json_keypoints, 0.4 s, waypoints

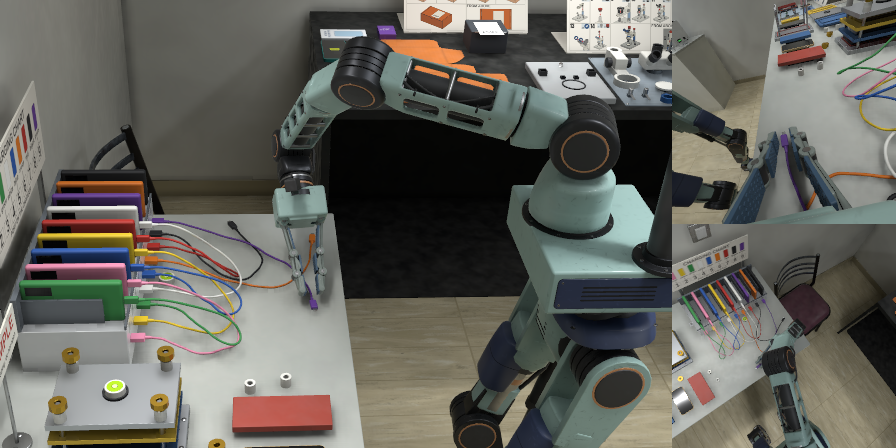R 449 -108 40, -11 79 -61, 99 14 0, 21. Base. Camera 532 1285 1041, -8 -84 -53, -100 7 4
{"arm": {"points": [462.3, -201.7, 112.9, 428.6, -110.4, 39.7, 469.4, -104.6, 39.8]}, "base": [0.0, 0.0, 0.000]}

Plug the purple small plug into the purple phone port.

{"arm": {"points": [461.4, -198.0, 94.0, 427.8, -106.8, 20.8, 468.5, -100.9, 20.9]}, "base": [0.0, -0.1, 0.000]}
